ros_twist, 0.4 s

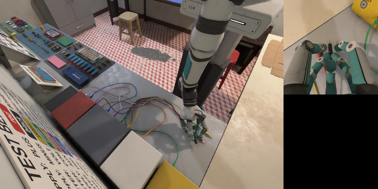R 413 250 35, 39 60 -70, 18 -80 -58, 23, tips 0 -29 147, 27 -9 146, 6 5 147, 12 -17 93, -7 -4 146. Base. Camera 733 250 669, -40 -45 -80, -72 70 -3

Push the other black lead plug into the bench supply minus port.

twist: {linear: {x: 0.002, y: 0.001, z: 0.005}, angular: {x: 0.00, y: 0.00, z: 0.00}}
gripper: {position: 0.021}
thumb: {thumb_x: 0.000, thumb_y: 0.000, thumb_z: 0.000}
index: {index_x: 0.000, index_y: 0.000, index_z: 0.000}
middle: {middle_x: 0.001, middle_y: 0.003, middle_z: 0.002}
ring: {ring_x: 0.000, ring_y: 0.000, ring_z: 0.000}
little: {little_x: -0.003, little_y: 0.005, little_z: -0.001}
cmd_vel: {linear: {x: 0.000, y: 0.000}, angular: {z: 0.000}}
